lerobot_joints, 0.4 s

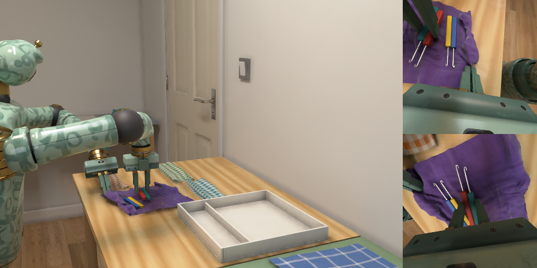R joints 117 5 -106 82 -105 91 -41, 540 20 39, 0 0 -100, 100 -3 0, 25. L joints 99 58 -100 128 -101 46 -39, 436 91 19, 4 -67 -74, -100 0 -5, 2. Torso joints 169. Base. Camera 189 -1307 521, 39 90 -21, 92 -40 -1
{"right_j1.pos": 116.8, "right_j2.pos": 5.5, "right_j3.pos": -106.2, "right_j4.pos": 82.3, "right_j5.pos": -104.9, "right_j6.pos": 91.0, "right_j7.pos": -40.9, "right_grip.pos": 23, "left_j1.pos": 98.9, "left_j2.pos": 57.6, "left_j3.pos": -99.6, "left_j4.pos": 128.3, "left_j5.pos": -100.9, "left_j6.pos": 46.2, "left_j7.pos": -38.8, "left_grip.pos": 2, "t1.pos": 168.8, "forward.pos": 0.0, "left.pos": 0.0, "turn_left.pos": 0.0}

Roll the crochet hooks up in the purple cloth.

{"right_j1.pos": 117.9, "right_j2.pos": 8.6, "right_j3.pos": -106.3, "right_j4.pos": 90.7, "right_j5.pos": -105.5, "right_j6.pos": 89.7, "right_j7.pos": -43.6, "right_grip.pos": 20, "left_j1.pos": 98.9, "left_j2.pos": 57.6, "left_j3.pos": -99.6, "left_j4.pos": 128.3, "left_j5.pos": -100.9, "left_j6.pos": 46.2, "left_j7.pos": -38.8, "left_grip.pos": 4, "t1.pos": 168.8, "forward.pos": 0.0, "left.pos": 0.0, "turn_left.pos": 0.0}
